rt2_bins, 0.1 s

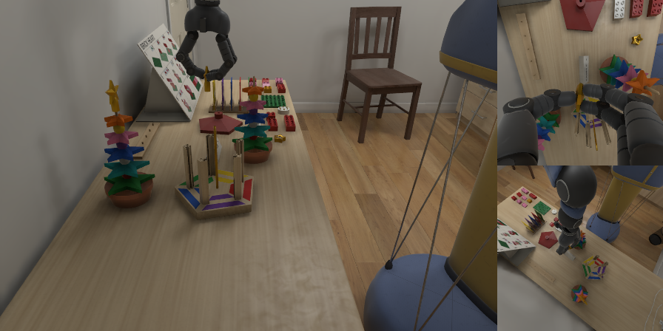R 791 -244 970, 5 -2 -100, -93 36 -5, 6, tips 0 -17 158, 15 13 160, -15 11 160. Camera 915 713 1245, -21 -85 -49, -97 24 0

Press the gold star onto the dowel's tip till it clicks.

0 113 132 139 128 128 125 255 128 128 128 128 128 128 128 128 128
